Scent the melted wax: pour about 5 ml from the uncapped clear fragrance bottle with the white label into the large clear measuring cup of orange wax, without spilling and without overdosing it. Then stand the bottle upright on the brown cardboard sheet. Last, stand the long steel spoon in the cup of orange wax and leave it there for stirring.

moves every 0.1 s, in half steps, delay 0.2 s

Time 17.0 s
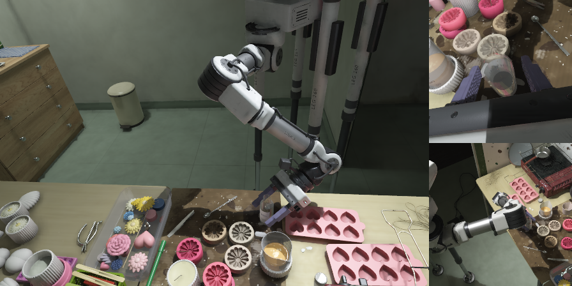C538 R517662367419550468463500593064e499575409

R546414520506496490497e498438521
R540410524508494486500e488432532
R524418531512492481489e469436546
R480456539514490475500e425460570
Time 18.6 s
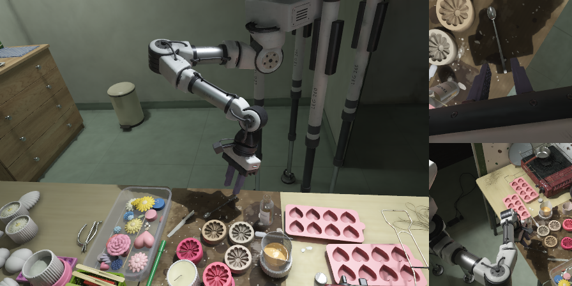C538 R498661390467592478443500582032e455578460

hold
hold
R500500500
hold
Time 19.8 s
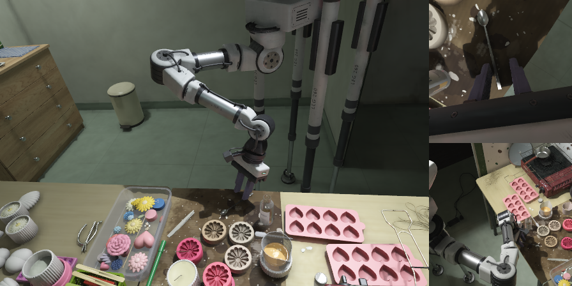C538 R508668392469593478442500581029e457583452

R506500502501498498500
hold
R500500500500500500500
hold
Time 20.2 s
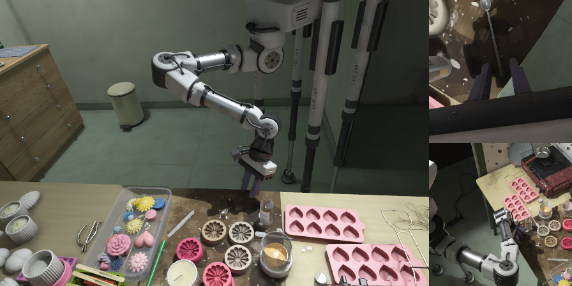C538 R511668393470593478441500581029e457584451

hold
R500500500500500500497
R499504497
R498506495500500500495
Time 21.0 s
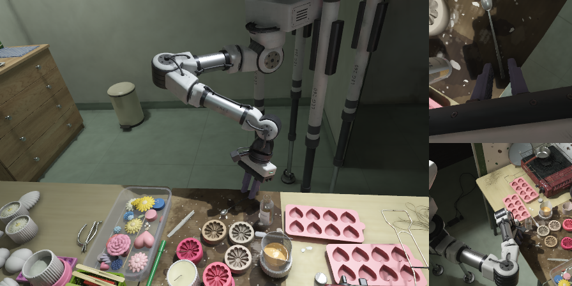C538 R511669392470593478441500581024e457585450

R500508500
R500500500
hold
hold
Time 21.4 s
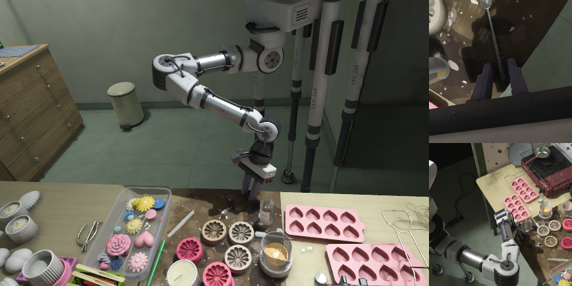C538 R511671392469593478441500581024e457585450

hold
hold
hold
hold
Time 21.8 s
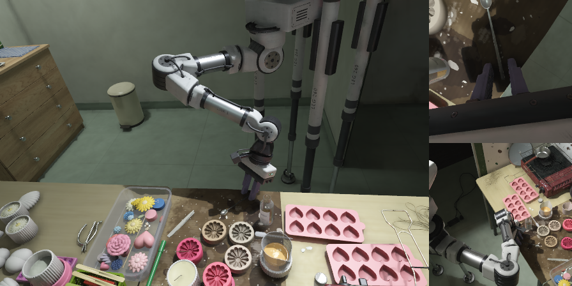C538 R511671392470593478441500581024e457585450

R500500500500500500476
hold
hold
hold
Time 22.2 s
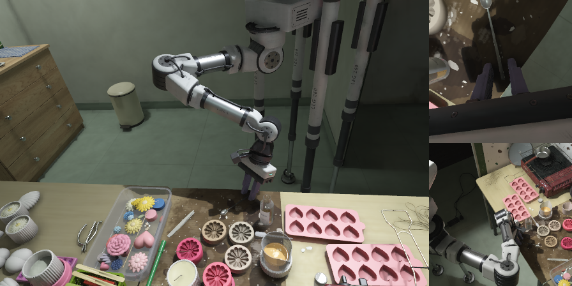C538 R511671392470593478441500581024e457585450

hold
hold
hold
hold
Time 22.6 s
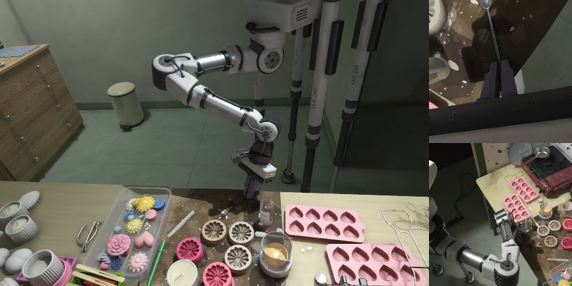C538 R511671392470593478441500581005e457585450

R501476498501500498500
R501450498501500496500
R503422497506502490500
R507408494511504483500
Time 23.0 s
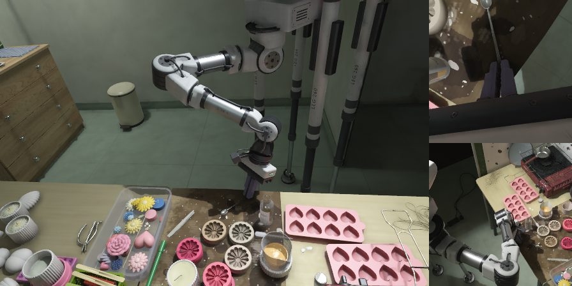C538 R511667392470593478441500581005e457583452

R508398490514506475500
R511398487515506474500e497470525
R516406476515506472500e502480505
R519420462518508471500e507494483
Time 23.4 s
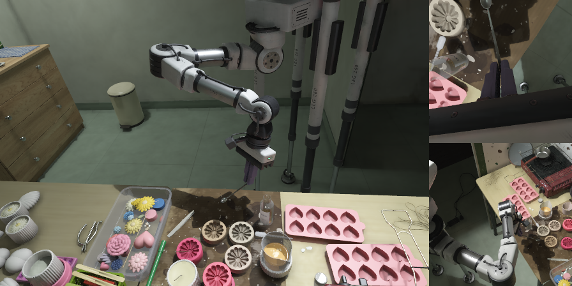C538 R512651391480597484443502582005e456577456

R522438449519508467500e511510466
R525454443518508466500e516518455
R525468437517508468500e519526447
R527476431517508468500e523530440
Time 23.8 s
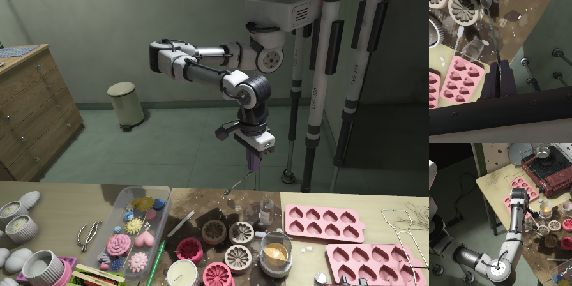C538 R515634384501600497448503585005e457575454

R528482429517508468500e530532434
R529482427517508468500e535530434
R529482427517508468500e538530436
R529482427517508468500e542532437
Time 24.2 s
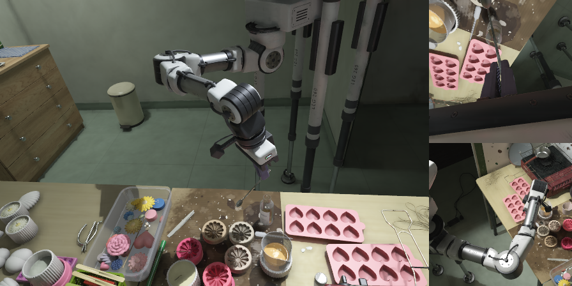C538 R521628370525597508454504589005e462581442

R527482427517508468500e549528435
R527480427517508468500e556524434
R525482430516508470500e561518438
R523482436515506474500
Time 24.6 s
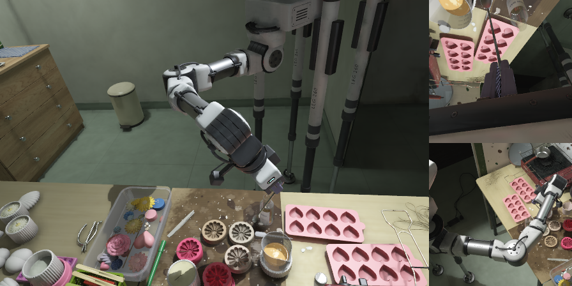C538 R527624353549585519460503592005e474588425

R519486447511506478500
R515488463508504484500
R505496481
R502498494501502498500
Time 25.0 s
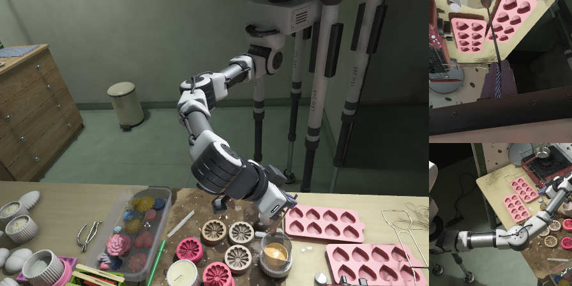C538 R531621342564573524464501593005e484591416

hold
hold
R501526498
R499552497
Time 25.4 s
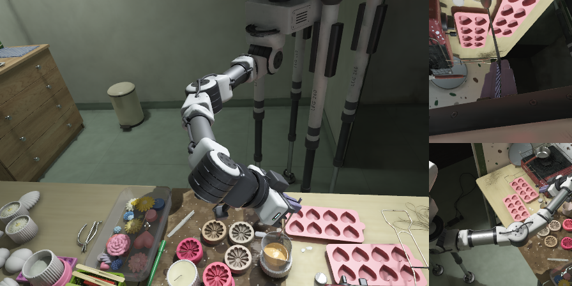C538 R531620340566571524466500594005e487591414

R498572499
R500574500e494534504
R500564500
R498548499
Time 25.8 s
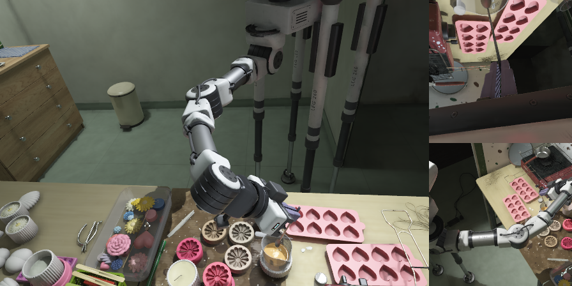C538 R531631340567571524466500594005e486598414

R498536499
R500528500
R500518500
hold
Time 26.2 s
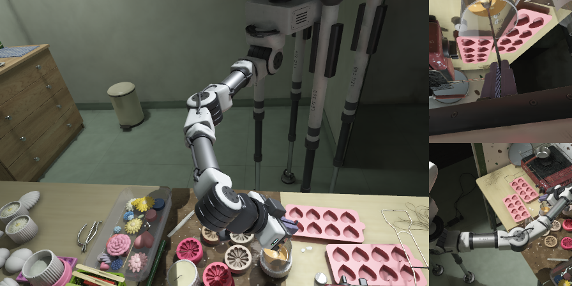C538 R531640340566571524465500594005e486602415

hold
hold
hold
hold
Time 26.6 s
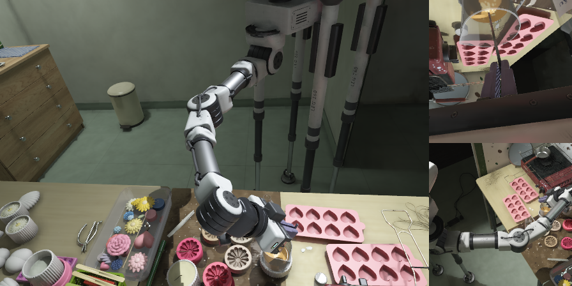C538 R531642340566571524466500594005e486603415

R500500500501500498523
hold
hold
hold
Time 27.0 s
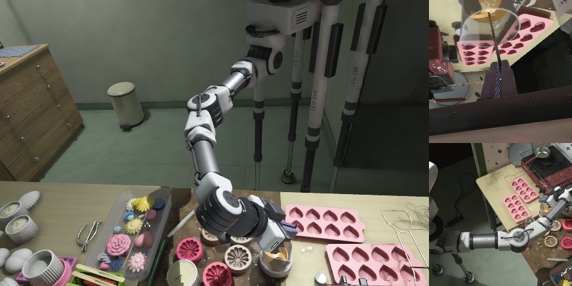C538 R531642340567571524466500594005e486603415

hold
hold
hold
R498488499496502505500
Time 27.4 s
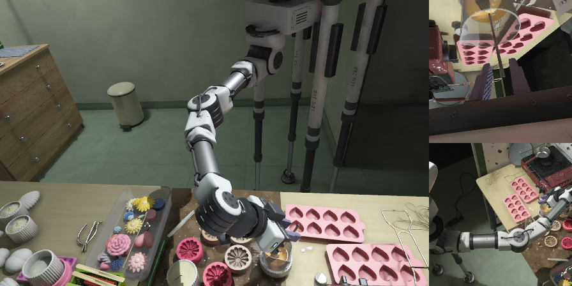C538 R531642340567570524466500594028e486603415

R494470498491504512500
R490454498486506520503e471452519
R490446498482508525505e469440524
R489452506478510528500
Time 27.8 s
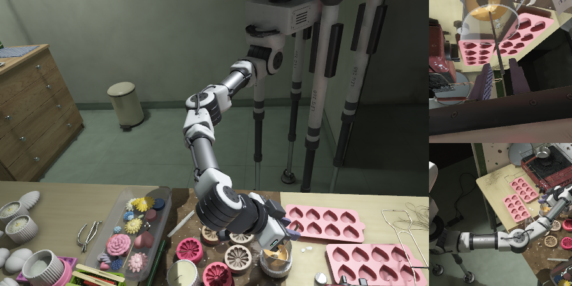C538 R531638339563575520467502594028e483598417

R492462514478510530509
R495470519478510530500
R498476523478510530504
R497480525478510530500
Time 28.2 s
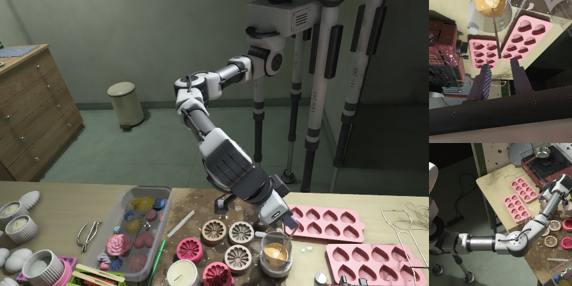C538 R529630340550587506472509596037e477590422

R498482527478510530504e476442540
R499480525478510530500e483436538
R499480525478510530504
R496482526478510530500
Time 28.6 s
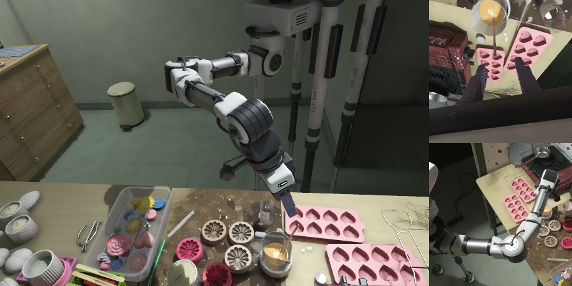C538 R528625345529595489476519595045e471579431

R497480525478510528500
R498480521482508525500e500470517
R499486514486506518500e500490506
R497492507494504510500e499498502
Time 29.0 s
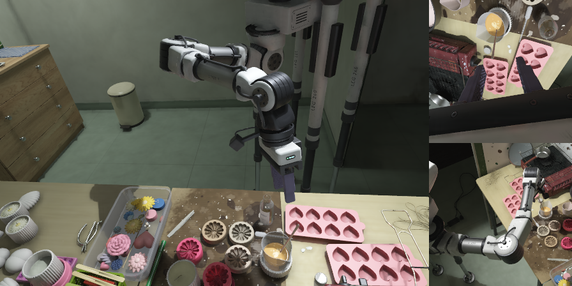C538 R528621350507596472478529593049e469567438

R499496504
R501498503499500502500
hold
hold
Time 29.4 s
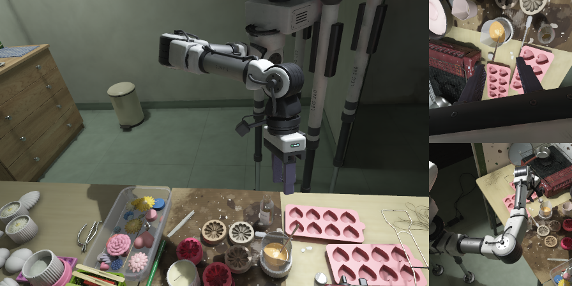C538 R528619353498594466478533592049e469565439

hold
hold
hold
hold
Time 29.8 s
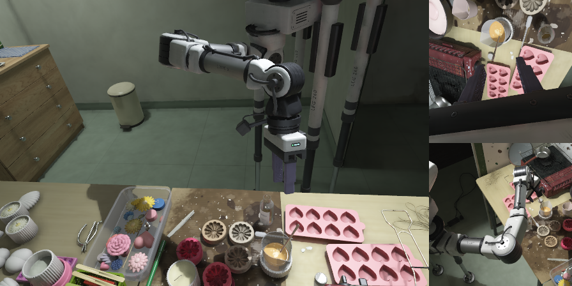C538 R528619353497594466478533592049e469565439

hold
hold
hold
hold
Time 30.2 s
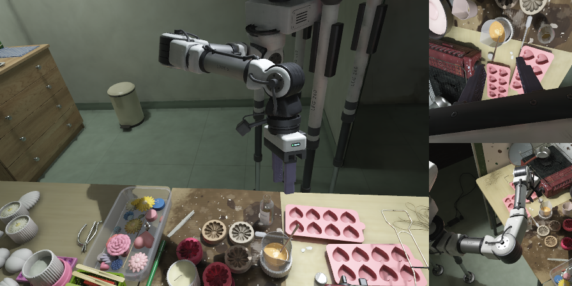C538 R528619353497594466478533592049e469565439

hold
hold
hold
hold
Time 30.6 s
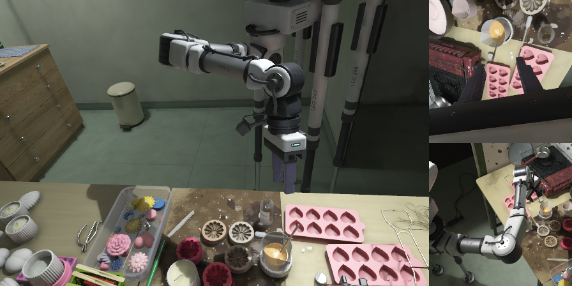C538 R528619353497594466478533592049e469565439

hold
hold
hold
hold
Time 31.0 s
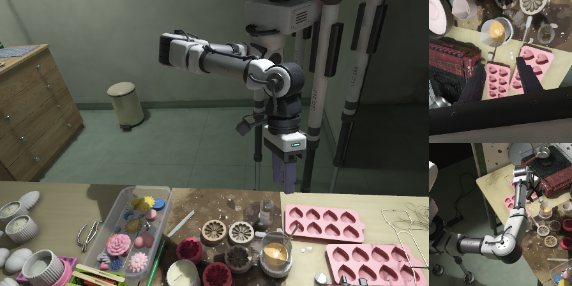C538 R528619353497594466478533592049e469565439

done
